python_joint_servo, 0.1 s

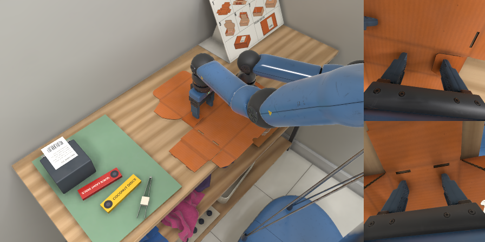R joints -19 12 76 0 -88 -71, 479 -73 15, 0 0 -100, -100 0 0, 68. L joints -19 31 48 4 -78 18, 573 33 24, 0 -6 -100, -1 100 -6, 68. Torso joints 789. Base. Camera 94 630 890, 44 -45 -78, -72 -69 -1
right.servo_j([-0.339, 0.208, 1.322, 0.001, -1.533, -1.233])
right.gripper.move(0.068)
left.servo_j([-0.328, 0.544, 0.832, 0.061, -1.355, 0.322])
left.gripper.move(0.068)
torso.move(0.789)
base.move(0.000, 0.000, 0.000)

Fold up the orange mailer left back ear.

right.servo_j([-0.343, 0.201, 1.313, 0.000, -1.515, -1.229])
left.servo_j([-0.325, 0.465, 1.019, 0.072, -1.460, 0.321])
